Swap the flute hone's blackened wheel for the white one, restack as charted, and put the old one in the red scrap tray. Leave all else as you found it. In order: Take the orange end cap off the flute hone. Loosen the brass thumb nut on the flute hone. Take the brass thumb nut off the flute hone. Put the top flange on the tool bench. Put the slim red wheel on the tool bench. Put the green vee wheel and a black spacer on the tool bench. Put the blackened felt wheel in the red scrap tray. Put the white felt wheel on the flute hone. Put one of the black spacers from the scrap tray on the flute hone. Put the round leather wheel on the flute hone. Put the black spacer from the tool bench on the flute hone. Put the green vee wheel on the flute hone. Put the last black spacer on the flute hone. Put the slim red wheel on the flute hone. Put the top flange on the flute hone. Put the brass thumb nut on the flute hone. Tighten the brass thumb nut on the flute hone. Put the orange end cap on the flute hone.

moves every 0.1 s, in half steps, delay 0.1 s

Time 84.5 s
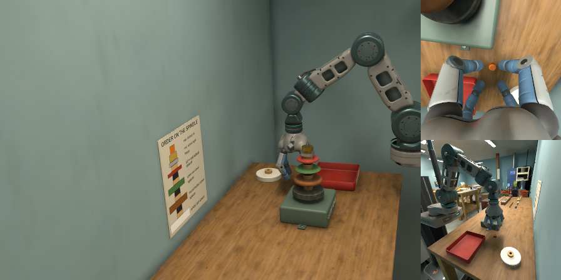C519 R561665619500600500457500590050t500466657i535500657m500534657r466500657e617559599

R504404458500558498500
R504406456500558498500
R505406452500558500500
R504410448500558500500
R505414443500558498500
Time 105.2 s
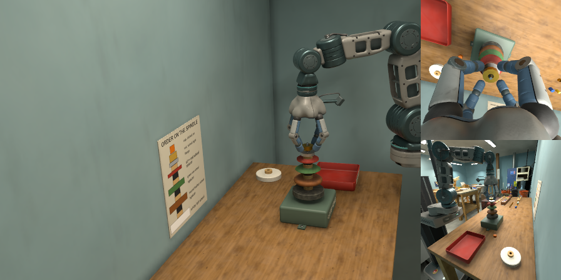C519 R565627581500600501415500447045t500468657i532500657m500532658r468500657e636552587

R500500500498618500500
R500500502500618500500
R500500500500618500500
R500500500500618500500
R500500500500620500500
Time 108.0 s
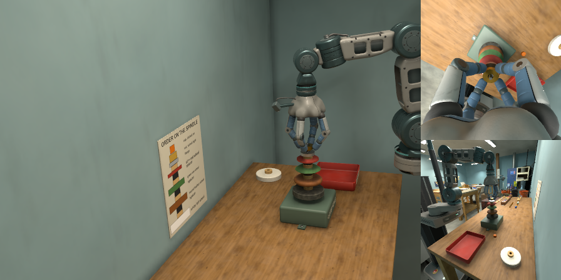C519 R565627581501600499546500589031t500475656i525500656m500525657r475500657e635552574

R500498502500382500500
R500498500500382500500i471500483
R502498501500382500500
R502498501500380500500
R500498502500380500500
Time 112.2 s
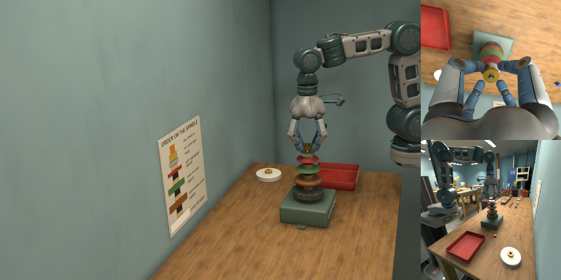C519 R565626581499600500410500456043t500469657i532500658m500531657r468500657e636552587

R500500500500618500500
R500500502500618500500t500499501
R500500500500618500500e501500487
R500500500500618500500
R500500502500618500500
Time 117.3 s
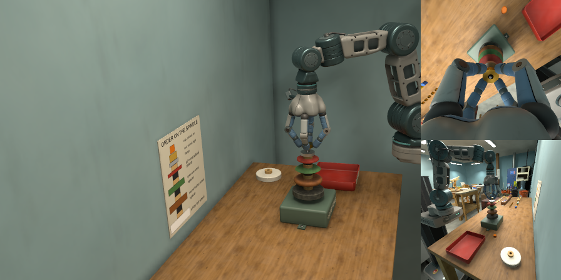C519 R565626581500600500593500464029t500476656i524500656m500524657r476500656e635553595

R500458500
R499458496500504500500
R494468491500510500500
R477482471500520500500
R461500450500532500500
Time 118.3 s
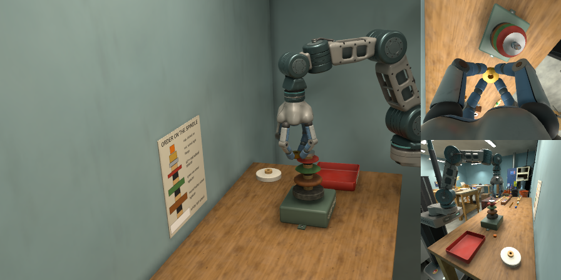C519 R552629564500600500567500426029t500476656i524500656m500524657r476500656e622556584

R470584460500548502500
R473588463499548502500
R473588465499550502500
R474588467500550500500
R476592469500550500500
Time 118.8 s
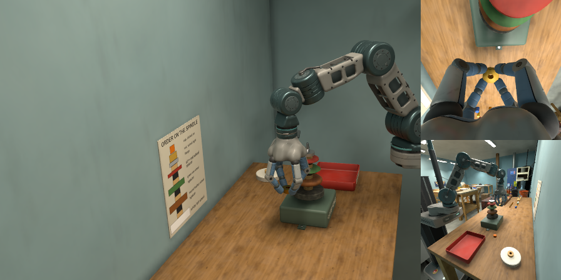C519 R544652554500600500527500404029t500476656i524500656m500524657r476500656e610563575

R478594470500550502500
R481590474499548502500
R482584478499544502500
R486576483500538502500
R491556490500526500500
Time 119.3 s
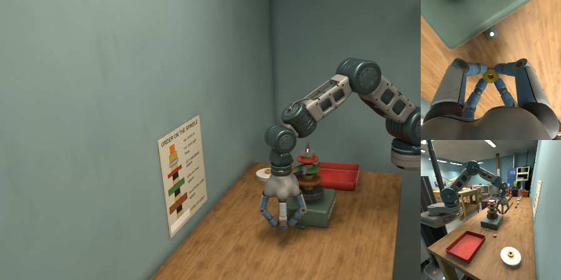C519 R539674547500600500487500401029t500476656i524500656m500524657r476500656e598573567

R497534495
R500516502
R500504502500500502500
hold
hold
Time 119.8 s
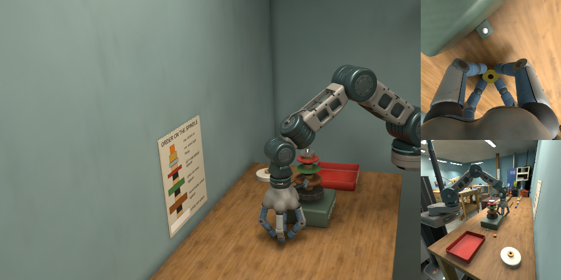C519 R537683546500600501476500403029t500476656i524500656m500524657r476500656e594578565

Rt500515493i478500488m500477487r522500488
Rt500505498i492500497m500492497r508500497
Rt500499500i501500500m500501500r499500500
R500496500t500497500i503500500m500503500r497500500
R502478500t500495500i505500500m500505500r495500500
R502456501t500488500i513500500m500513500r487500500
R506436507500508500500t500489500r489500500
R510426514500514500500i509500501r492500501
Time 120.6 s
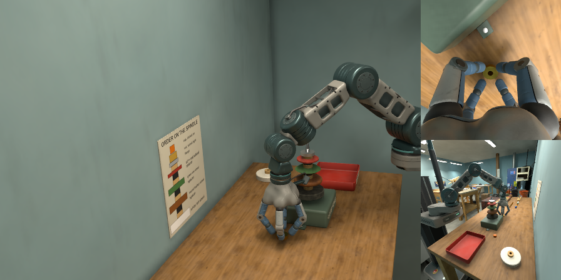C519 R538678546499600501476500403042t500469657i530500657m500530657r469500657e596575565

R515412521500518500500m500503500
R521400526500520498500
R523394529500522498500
R524396531500524498500t500500501
R527398535500524498500
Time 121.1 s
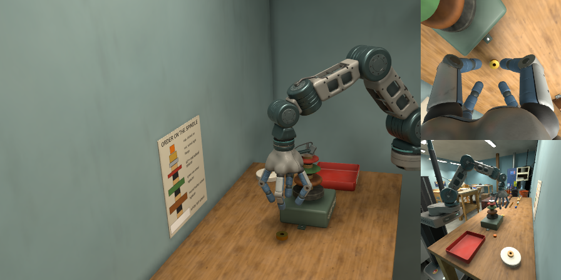C519 R542654551499600500460500408058t500461657i539500658m500538657r461500658e607564571

R528400539500522498500e545474532
R531402542500522500500
R534406545500522500500
R541412552501522498500
R545422559501522498500
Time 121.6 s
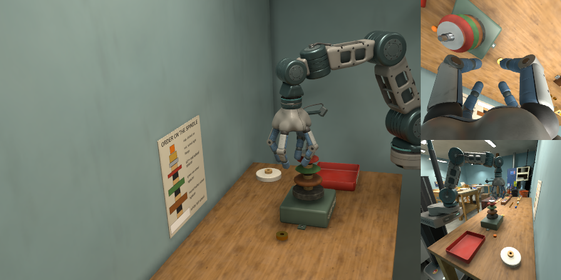C519 R550627562499600500441499419058t500461658i539500658m500538657r461500658e621556579

R552446570500522498500
R557474575500522498500
R546506561500518498500
R530532538500512498500
R512556518
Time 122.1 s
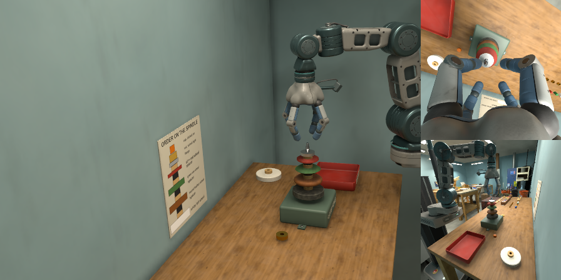C519 R563616579499600500427499432058t500461658i539500658m500538657r461500658e635552587

R503568505502502500500
R500560500
R500544498
R500522500
R500508502
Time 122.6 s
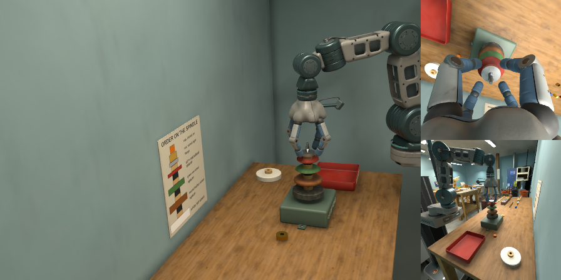C519 R565631581500600501425500434058t500461658i539500658m500538657r461500658e635552588

hold
hold
Rt500507500i494500500m500495500r507500500
Rt500513500i488500500m500489500r513500500
Rt500513500i488500500m500489500r513500500
Rt500506500i493500500m500490500r506500500
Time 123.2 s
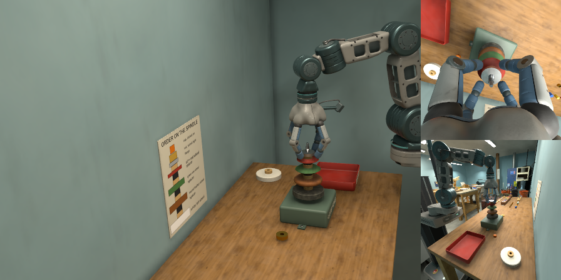C519 R565632581500600501425500434048t500467658i534500658m500535657r466500658e635552588

Rt500502499i498500499m500499499r502500499
Rt500506497i492500497m500492497r509500496
R500500500t500511495i485500493m500486493r516500493
Rt500514494i480500491m500480491r520500491
R500496500t500513495m500481492
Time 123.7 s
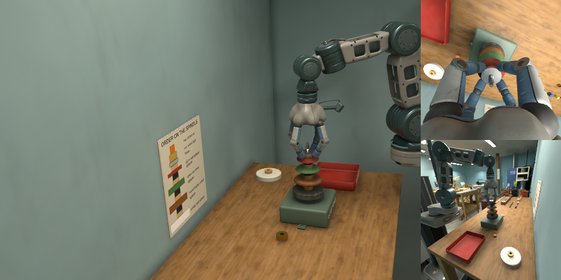C519 R565632581500600501425500434039t500473657i529500658m500530657r471500658e635552588

R500478500
R500458500i482500492
R500444500t500512495
R500440498
R494452491
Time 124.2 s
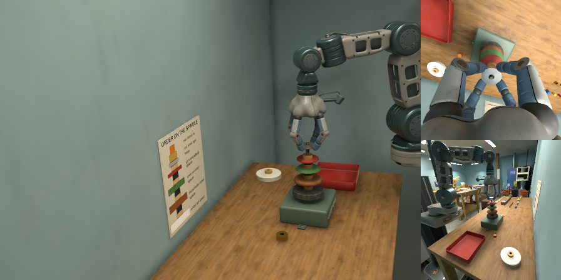C519 R565626581500600501425500434038t500473657i529500657m500530657r472500657e636552588

R488470482
R470492460
R454510439
R446534431
R449556434
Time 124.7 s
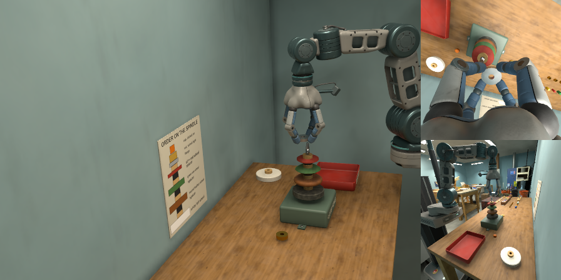C519 R559618573500600501425500434038t500473657i529500657m500530657r472500657e630553584

R455572441
R460582446
R464588451
R467592457
R470596462
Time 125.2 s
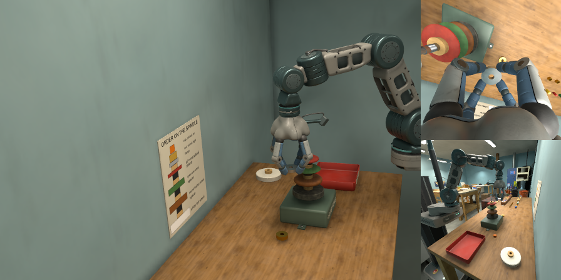C519 R547637557500600501425501434038t500473657i529500657m500530657r472500657e615559574

R473598465
R476598469
R479598472
R482600476
R486596483
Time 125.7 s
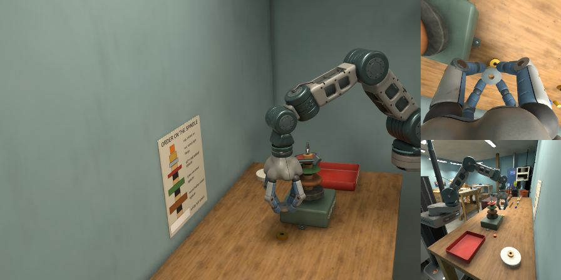C519 R540661549501600501425501434038t500473657i529500657m500530657r472500657e602568567

R492574492
R497548497
R500524500
hold
hold
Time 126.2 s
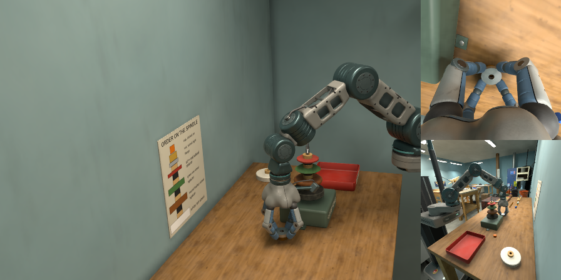C519 R537680546500600501425501434038t500473657i529500657m500530657r472500657e595576564

hold
Rt500509496i486501494m500486494r514501494
Rt500503499i495500498m500495498r505500498
Rt500499500i501500500m500501500r499500500
R500496500t500497500i503500500m500503500r497500500
R500476500t500495500i505500500m500505500r495500500
R502452501t500492500i507500500m500507500r493500500
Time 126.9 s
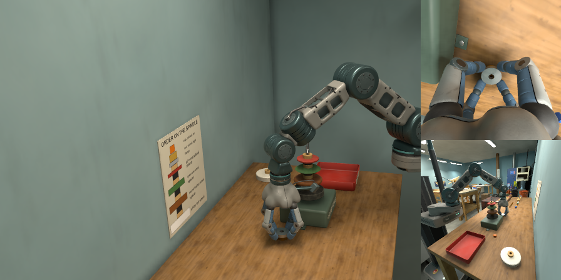C519 R537680546500600501425500434043t500470657i531500657m500532657r469500658e595576564

R506428509t500494500i504500500m500504500r495500500
R512410516m500501500
R515402521
R521400526
R524402531
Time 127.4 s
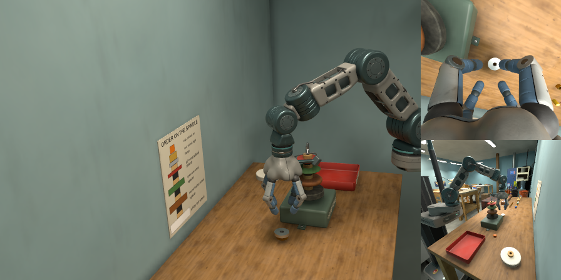C519 R540658549499600501425500434054t500464657i536500658m500536657r464500658e603567567

R527404537
R530408540
R531412542
R534414547
R539418552
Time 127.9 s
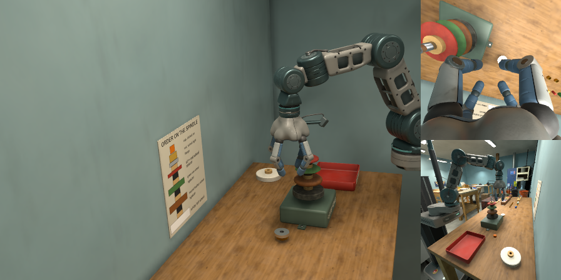C519 R548633559499600500425500434053t500464657i536500658m500536657r464500658e617558575

R545426559
R548438564
R552460570
R551484568
R539512550
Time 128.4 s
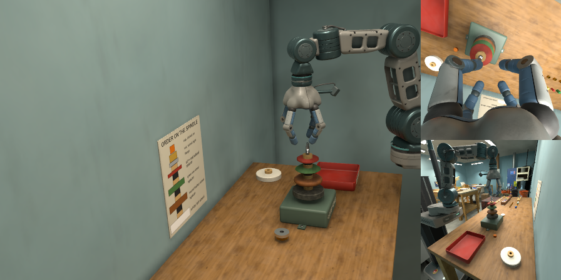C519 R561617576499600500425500434053t500464657i536500658m500536657r464500658e631553584

R521534526
R506556509
R500568502
R500560502
R500542500
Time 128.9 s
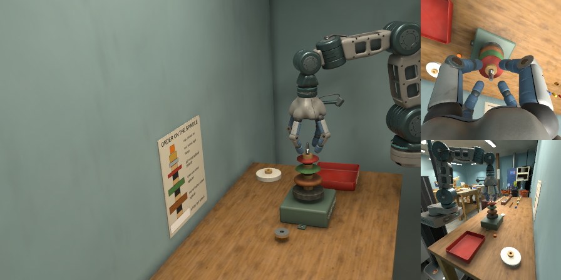C519 R565630581500600501425500434053t500464657i536500658m500536657r464500658e636552588

R500520500
R500506500
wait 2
Rt500512500i488500500m500489500r512500500
hold
Rt500512500i488500500m500488500r513500500
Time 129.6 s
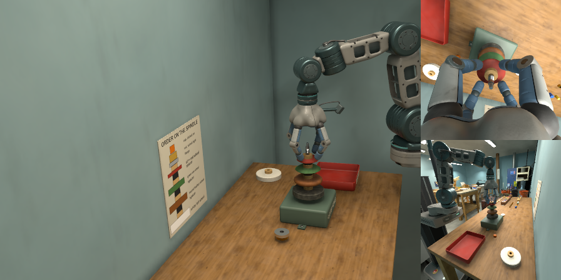C519 R565633581500600501425500434050t500466658i535500658m500535657r465500658e635552588

Rt500511500i488500500m500488500r512500500
Rt500503499i496500498m500496499r504500498
Rt500506497i491500495m500491496r509500495
Rt500509494i484500491m500485491r516500491
Rt500511494i482500491m500483491r518500491
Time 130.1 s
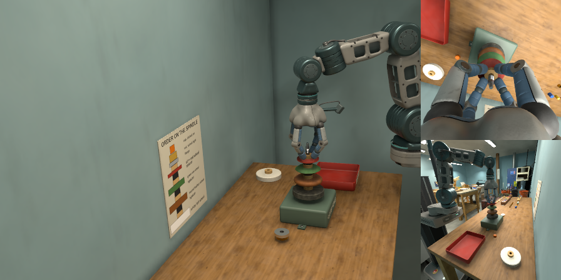C519 R565633581500600501425500434026t500478657i523500657m500523658r477500657e635552588

Rt500510495i483500492r517500492
hold
hold
R500478500
R500454500
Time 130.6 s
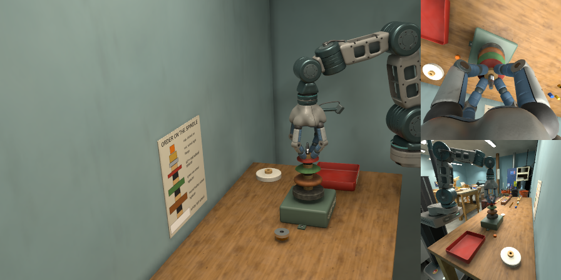C519 R565633581500600501425500434024t500479656i522500657m500522657r478500657e635552588

R500430500
R500420500
R500434498
R500458490
R501480463
